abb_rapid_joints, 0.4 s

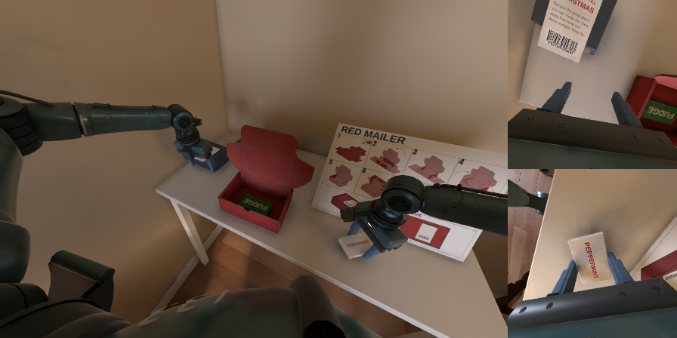R joints 89 49 -108 112 83 -73 -54, 409 -203 40, 0 1 -100, 88 47 0, 54. L joints 106 56 -119 90 94 -63 27, 536 343 105, 21 -3 -98, -8 -100 1, 74. Torso joints 351. Base. Camera 111 23 508, 73 21 -65, 27 -96 0
T_ROB_R: MoveAbsJ [89.4,49.5,-108.0,112.1,82.8,-72.8,-54.0], vmax, fine, tool0;
T_ROB_R: g_MoveTo 53.9;
T_ROB_L: MoveAbsJ [105.6,56.2,-119.1,89.9,93.7,-63.2,27.4], vmax, fine, tool0;
T_ROB_L: g_MoveTo 74.4;
Set_torso [350.8];
Set_base [0.0,0.0,0.0];

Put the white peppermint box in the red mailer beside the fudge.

T_ROB_R: MoveAbsJ [93.3,39.3,-102.4,109.5,89.4,-79.3,-31.0], vmax, fine, tool0;
T_ROB_R: g_MoveTo 51.1;
T_ROB_L: MoveAbsJ [104.9,56.0,-119.3,89.7,93.4,-62.3,27.5], vmax, fine, tool0;
Set_torso [357.5];
